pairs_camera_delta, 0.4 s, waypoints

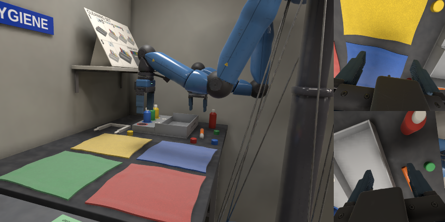R 176 -14 1271, 5 93 35, 91 11 -41, 71. L -91 -9 941, -5 98 17, 31 -15 94, 94. Base. Camera 312, 4 -99 -17

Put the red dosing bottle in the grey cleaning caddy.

R: position x=+84 y=+2 z=+32 rotation rx=-0.3 ry=+2.7 rz=+0.6 | L: position x=+0 y=+0 z=+0 | base forward=+0 left=+0 turn_left=+0.0
